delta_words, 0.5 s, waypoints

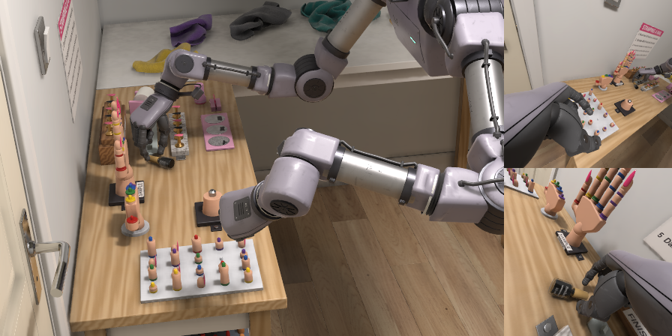R -285 919 1816, -4 100 -5, -76 -6 -65, 16, tips 15 25 125, 22 68 126, 5 43 74, -11 40 66, -27 38 60. L -35 767 1259, 20 69 70, 98 -16 -13, 23, tips 15 -20 125, 23 -73 125, 5 -43 74, -11 -40 66, -27 -38 59. Base. Camera 949, -2 47 88, 100 5 0

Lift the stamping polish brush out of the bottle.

R down 10 tipaway 0 close 1t500503500i500498500m500500500r500500501l500500499 L right 0 tipaway 0 open 1t499500499i500500500m500500500r500500500l500500500 B500500500
